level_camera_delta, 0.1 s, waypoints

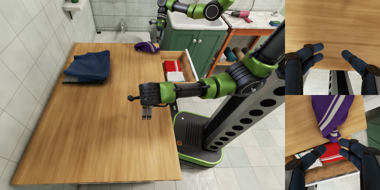R 143 612 1045, 0 100 0, 24 0 97, 24, tips 0 -21 145, 12 20 146, -12 20 146. L 37 612 384, 0 100 0, -1 0 100, 36, tips 0 27 146, 12 -26 147, -12 -26 147. Base. Camera 1564, 3 78 62, 100 -3 0

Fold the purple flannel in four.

R500503500501499501504t500498500i500502500m500502500 L500500500500500500501t500500500i500500500m500499500 B500500500
